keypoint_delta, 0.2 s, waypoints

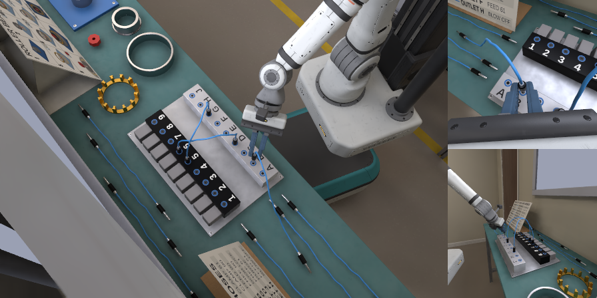R 108 1086 447, -18 75 -63, -96 -1 27, 12. Base. Camera 1195, 2 92 39, 100 -2 0

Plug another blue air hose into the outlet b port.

R501506500488500503511501496
